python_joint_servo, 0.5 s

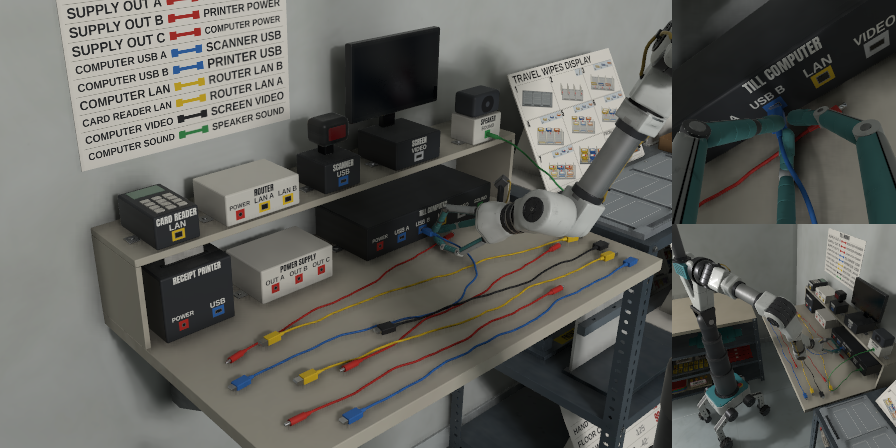R joints 54 83 -118 92 -42 -48 -54, 494 -642 883, 79 -42 -45, -57 -23 -79, 6, tips 0 -6 198, 11 4 201, -7 7 200. Torso joints 482. Base. Camera 107 860 1621, 35 -84 -42, -93 -38 -1
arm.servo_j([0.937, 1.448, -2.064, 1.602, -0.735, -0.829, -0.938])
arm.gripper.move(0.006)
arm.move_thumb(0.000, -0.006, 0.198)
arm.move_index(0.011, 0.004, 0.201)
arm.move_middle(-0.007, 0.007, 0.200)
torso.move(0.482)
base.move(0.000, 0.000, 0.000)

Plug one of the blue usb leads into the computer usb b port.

arm.servo_j([0.938, 1.438, -2.060, 1.578, -0.737, -0.814, -0.928])
arm.gripper.move(0.000)
arm.move_thumb(0.000, -0.009, 0.199)
arm.move_index(0.006, 0.003, 0.200)
arm.move_middle(-0.004, 0.002, 0.199)
